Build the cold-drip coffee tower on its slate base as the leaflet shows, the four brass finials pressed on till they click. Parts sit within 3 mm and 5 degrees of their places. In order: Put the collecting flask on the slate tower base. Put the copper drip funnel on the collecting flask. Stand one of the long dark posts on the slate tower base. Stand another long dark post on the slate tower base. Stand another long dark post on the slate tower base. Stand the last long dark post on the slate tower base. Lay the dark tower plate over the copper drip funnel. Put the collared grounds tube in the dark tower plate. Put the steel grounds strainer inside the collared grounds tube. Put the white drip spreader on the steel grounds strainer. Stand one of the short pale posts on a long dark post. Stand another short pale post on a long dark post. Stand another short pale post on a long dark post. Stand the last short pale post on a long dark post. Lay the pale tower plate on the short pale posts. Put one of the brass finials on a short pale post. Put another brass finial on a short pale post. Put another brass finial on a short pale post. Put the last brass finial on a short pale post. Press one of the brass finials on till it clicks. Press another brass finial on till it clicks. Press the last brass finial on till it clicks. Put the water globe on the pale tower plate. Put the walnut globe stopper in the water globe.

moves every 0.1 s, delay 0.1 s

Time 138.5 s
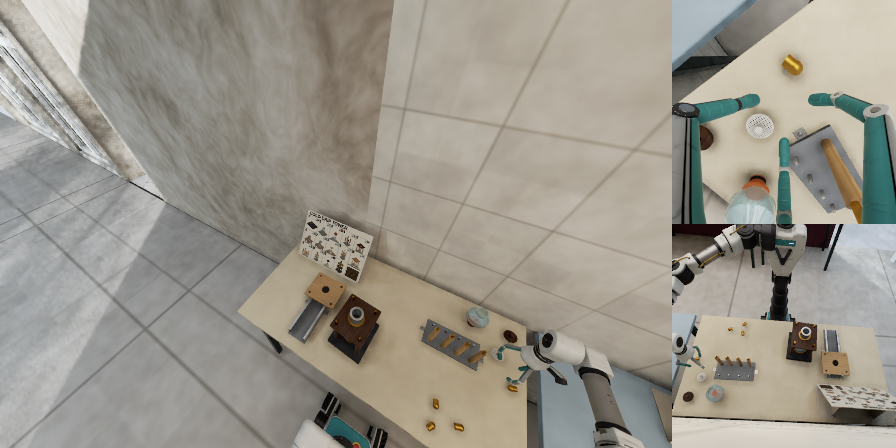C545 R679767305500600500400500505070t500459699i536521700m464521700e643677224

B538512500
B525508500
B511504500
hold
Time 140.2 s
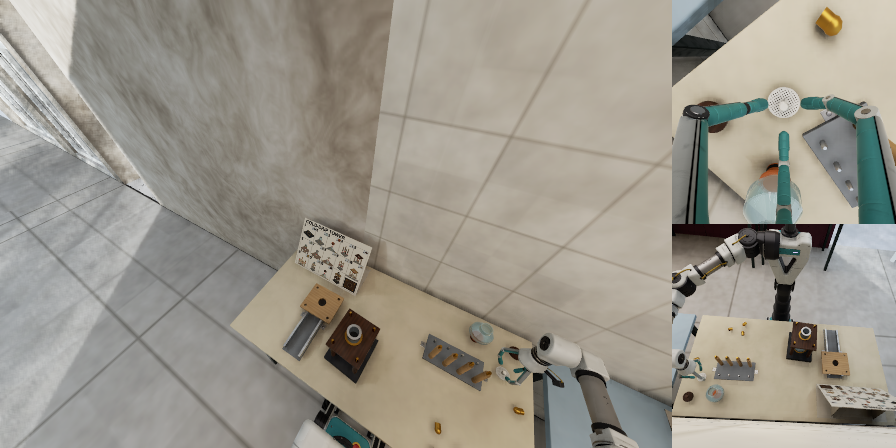C545 R679773304500600500400500505041t500474700i524514700m477514700e642680225

R498512500t500502500i498499500m502499500
R499511500t500501500i499499500m501499500
R499511499t500505499i494497499m506497499
R499510499t500502500i499499500m501499500
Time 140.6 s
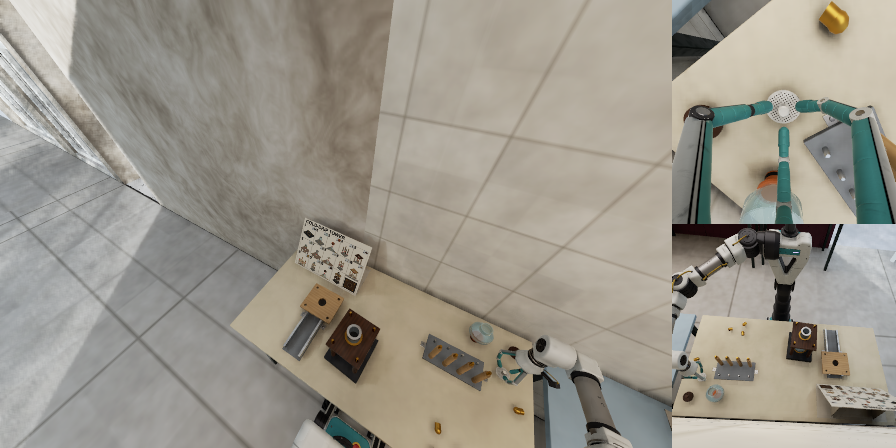C545 R679777305500600500400500505034t500477699i520512699m479512699e641682226

R498507499t500502500i498499500m503499500
Rt500506499i493496498m507496498
Rt500501500i498499500m502499500
Rt500498501i502501501m498501501
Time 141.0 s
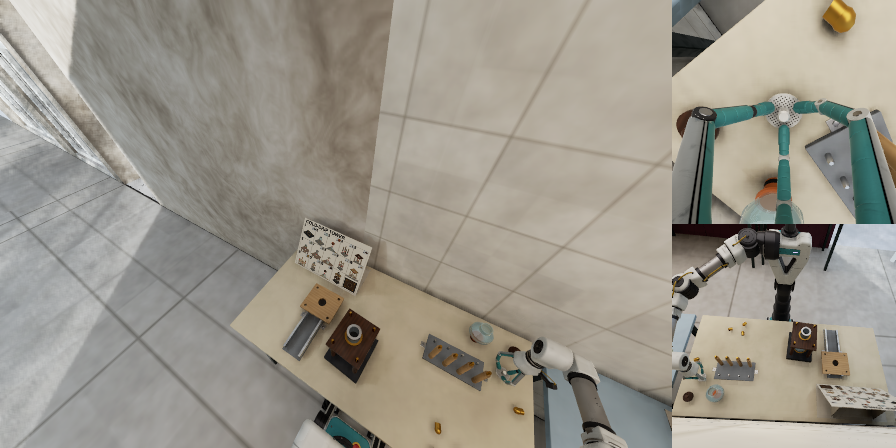C545 R679780304500600500400500505020t500483698i514508698m486508698e641683226

hold
Rt500502501i499500501m501499501
Rt500509500i492496500m507496500
Rt500503499i497498499m503498499
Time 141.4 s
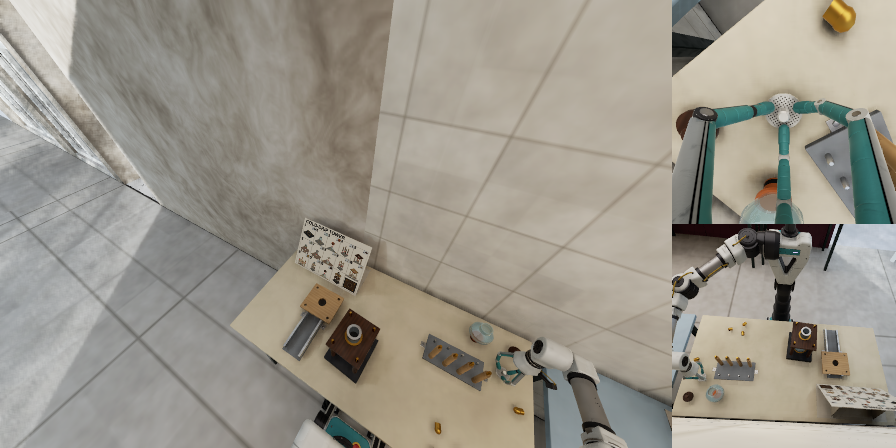C545 R679780304500600500400500505024t500481700i516509700m484509700e641683226

Rt500507497i492495497m509495497
Rt500504500i497498500m503498500
Rt500503500i497498500m503499500
Rt500506498i492495497m507496497
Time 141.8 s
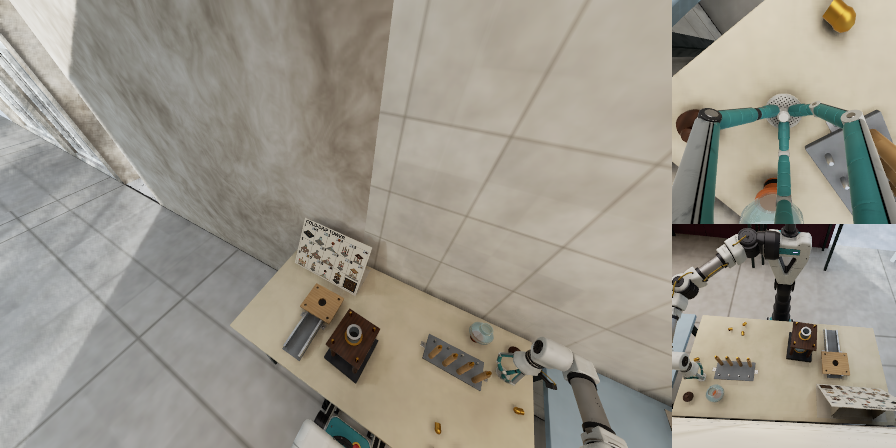C545 R679780304500600500400500505013t500487699i511506699m489506699e641683226

Rt500511496i486492494m514492494
R499496500i486492494
R498485500
R498471500
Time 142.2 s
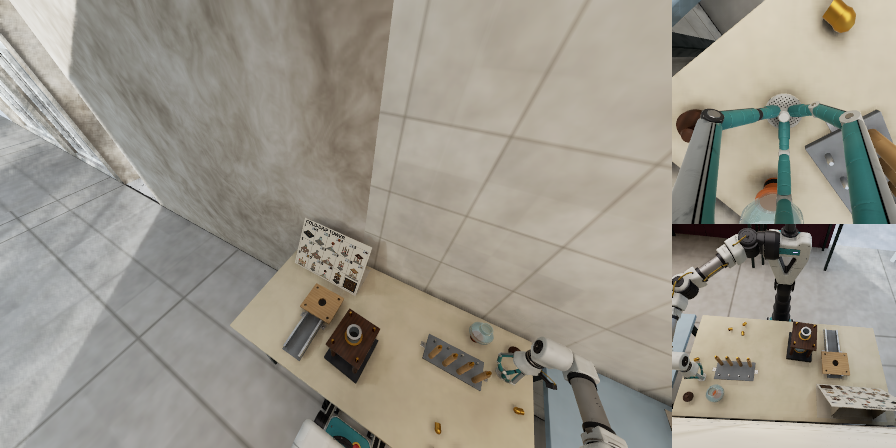C545 R679779304500600500400500505010t500488699i510506699m491506698e641682226

R498453500500499500500
R498440500500498500500
R496433500500497500500
R491432501
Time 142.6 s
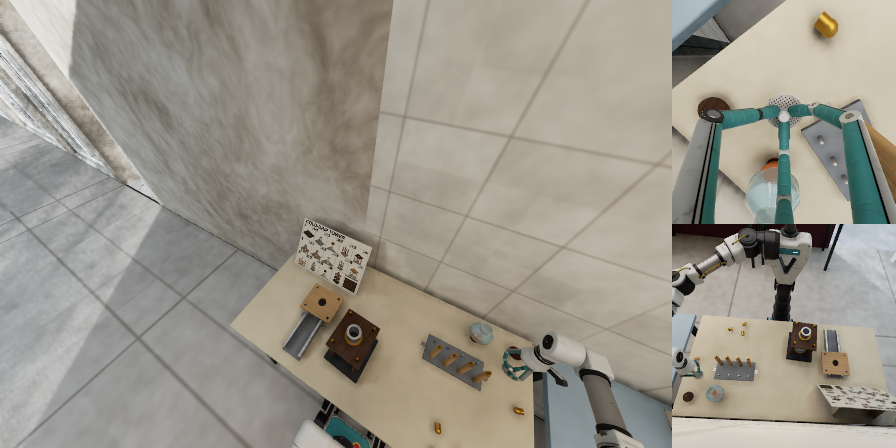C545 R679762305500600500400500503010t500488698i510506699m491506698e643675223

R478436503499497500500
R464443505499497500500
R451453507499497500500
R444461508500497500500
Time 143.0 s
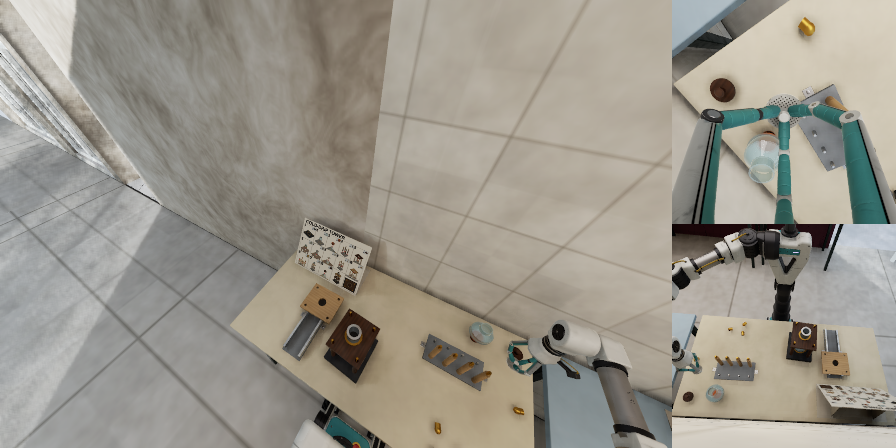C545 R669742306501600500400501500010t500488698i510506699m491506698e644669220

R439469508500497501500
R436474509500497501500
R433479509499497501500
R432482510499497501500e499497512
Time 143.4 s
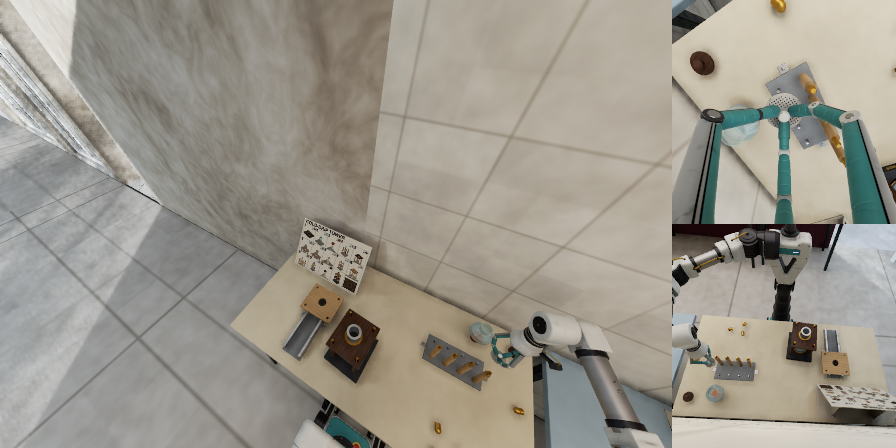C545 R648733309501600500400501496010t500488698i510506699m491506698e644667220

R432484509e499497514
R432486509500498501500e498497519
R432488509500497500500
R432488510
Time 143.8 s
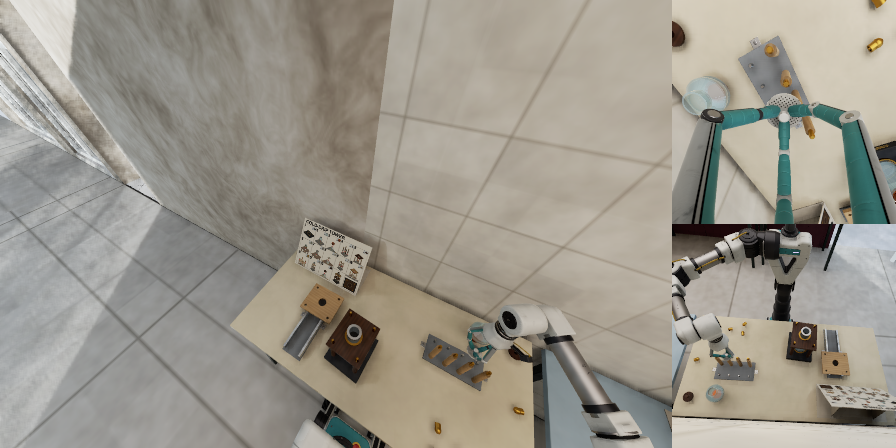C545 R625728312501600500400501493010t500488698i510506699m491506698e644666227

R432489510500497501500
R431489510
R432489509499497501500
R431489509
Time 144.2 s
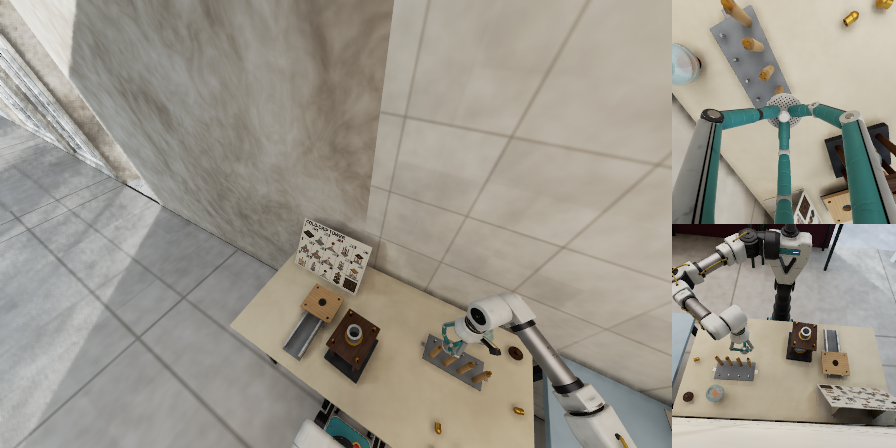C545 R602725316500600500400500490010t500488698i510506699m491506698e642666239

R431489509500497500500
R431489509
R432489510500497500500
R432489510e478494545
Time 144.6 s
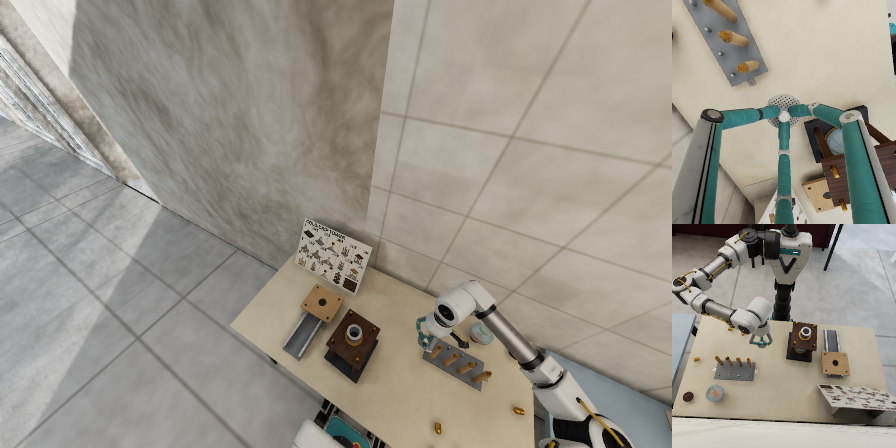C545 R578722319501600500401501487010t500488698i510506699m491506698e636666255

R432490510500497501500e475483545
R432489509e474481543
R432490509500497501500
R432490509
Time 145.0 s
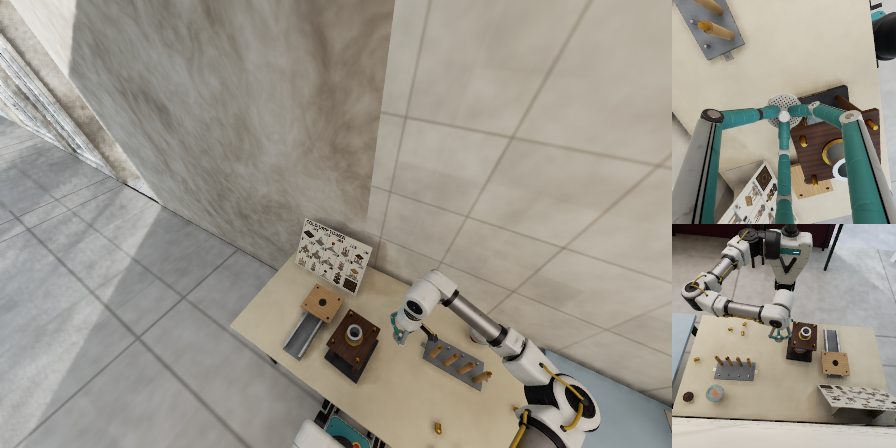C545 R556719322500600500401500484010t500488698i510506699m491506698e626660271

R432490509500497500500
R432489509
R432490509500497500500
R435494509
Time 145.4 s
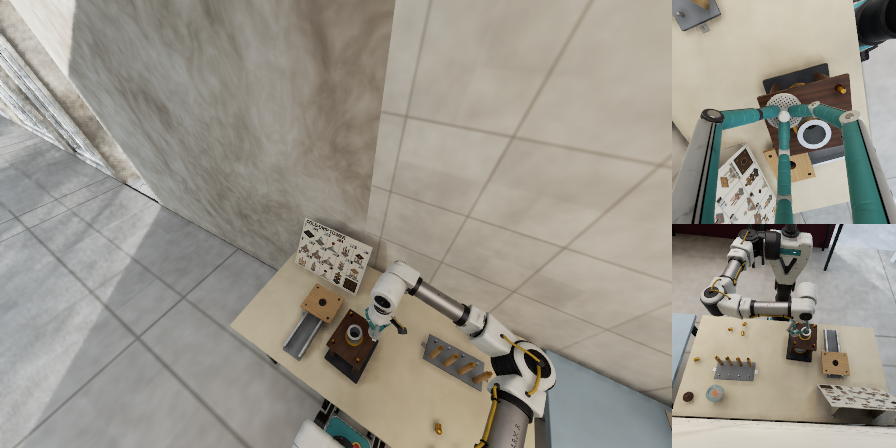C545 R533715325501600499402501481010t500488698i510506699m491506698e610657287

R451504506500498501500
R470513503
R487513501501499501500
hold
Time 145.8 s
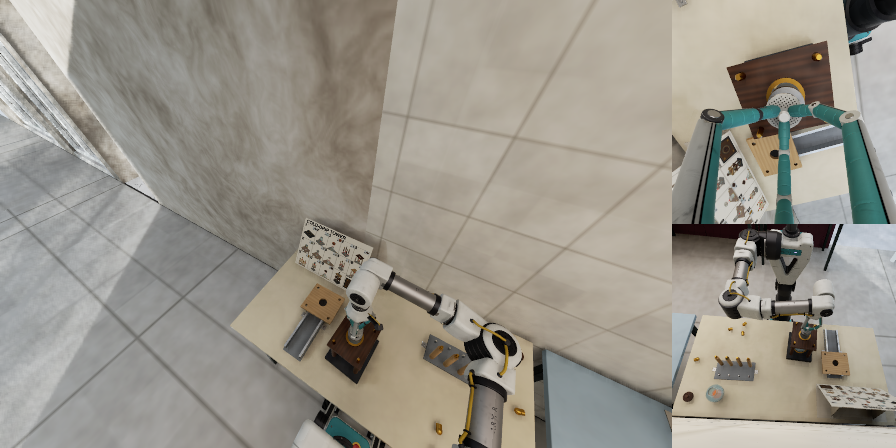C545 R520718326500600499402500480010t500488698i510506699m491506698e602658293

R499501499
hold
hold
hold
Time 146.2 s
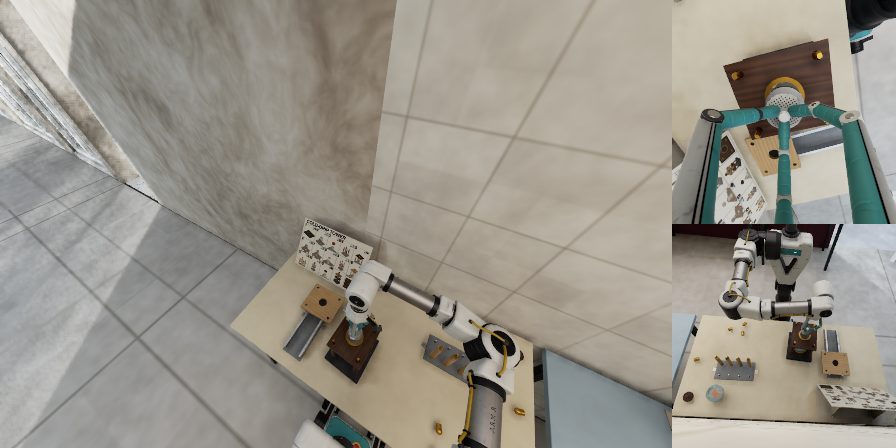C545 R520719326500600500402500479010t500488698i510506699m491506698e602659293

R498500498
R499501497500500499500
R499503497
R499504498
R498505499
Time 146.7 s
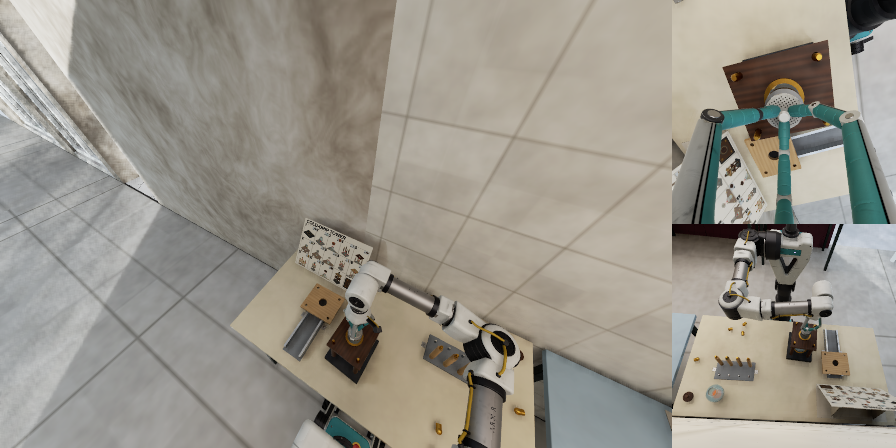C545 R520720326500600500402500479010t500488698i510506699m491506698e601659293

R498506500
R498506500
R498506500
R499505500
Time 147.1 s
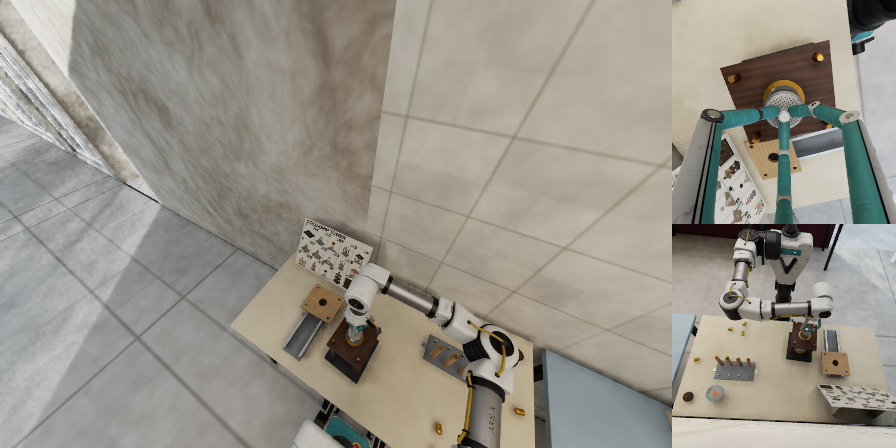C545 R520723326500600500402500479010t500488698i510506699m491506698e601661293

R499504500
R499499500
hold
hold
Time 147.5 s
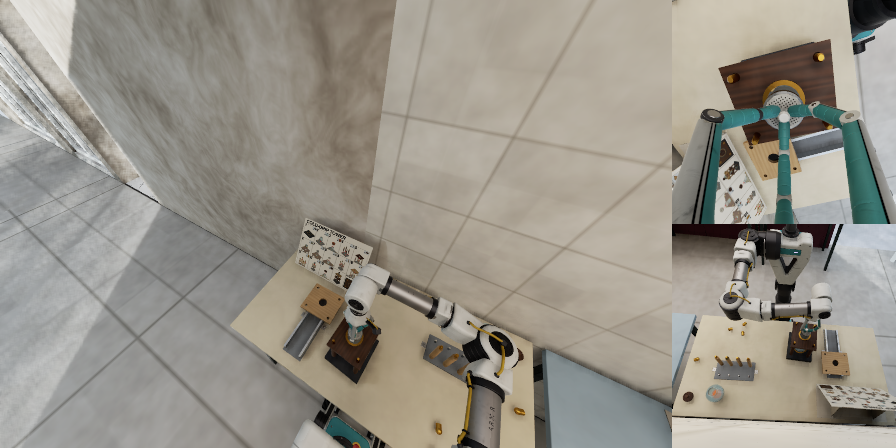C545 R520723326500600500402500479010t500488698i510506698m491506698e601661294

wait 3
Rt500509497m512494496
Rt500504499i494496498m506497498
R498500499t500499500i500500501m500499500
Ri501500500m499500500
Rt500498500i501501500m499501500
R499499500t500498500i502501499m498501500
